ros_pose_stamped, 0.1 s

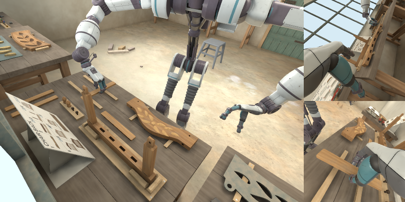R 442 -445 772, 0 0 -100, 19 98 0, 30, tips 21 31 153, 33 82 154, 8 82 154. L 299 411 807, 73 -24 -64, -25 78 -58, 119, tips 21 14 152, 33 -129 154, 9 -130 154. Base. Camera 1083 277 1465, -69 -33 -65, -49 87 7
right_pose: {position: {x: 0.4420, y: -0.4448, z: 0.7719}, orientation: {x: -0.097, y: -0.995, z: 0.002, w: 0.002}}
right_gripper: {position: 0.0302}
right_thumb: {thumb_x: 0.0213, thumb_y: 0.0314, thumb_z: 0.1530}
right_index: {index_x: 0.0331, index_y: 0.0817, index_z: 0.1545}
right_middle: {middle_x: 0.0085, middle_y: 0.0822, middle_z: 0.1543}
left_pose: {position: {x: 0.2990, y: 0.4114, z: 0.8068}, orientation: {x: -0.240, y: 0.874, z: -0.232, w: 0.354}}
left_gripper: {position: 0.1190}
left_thumb: {thumb_x: 0.0214, thumb_y: 0.0137, thumb_z: 0.1519}
left_index: {index_x: 0.0332, index_y: -0.1295, index_z: 0.1537}
left_middle: {middle_x: 0.0089, middle_y: -0.1301, middle_z: 0.1545}
base: {forward: 0.0000, left: 0.0000, turn_left: 0.000}

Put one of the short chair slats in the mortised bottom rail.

right_pose: {position: {x: 0.4419, y: -0.4437, z: 0.7799}, orientation: {x: -0.097, y: -0.995, z: 0.000, w: 0.004}}
right_gripper: {position: 0.0153}
right_thumb: {thumb_x: 0.0234, thumb_y: 0.0557, thumb_z: 0.1463}
right_index: {index_x: 0.0317, index_y: 0.0690, index_z: 0.1507}
right_middle: {middle_x: 0.0080, middle_y: 0.0707, middle_z: 0.1503}
left_pose: {position: {x: 0.2989, y: 0.4114, z: 0.8066}, orientation: {x: -0.240, y: 0.874, z: -0.232, w: 0.354}}
left_thumb: {thumb_x: 0.0213, thumb_y: 0.0135, thumb_z: 0.1519}
left_index: {index_x: 0.0324, index_y: -0.1296, index_z: 0.1536}
left_middle: {middle_x: 0.0084, middle_y: -0.1301, middle_z: 0.1545}
base: {forward: -0.0001, left: 0.0000, turn_left: 0.000}
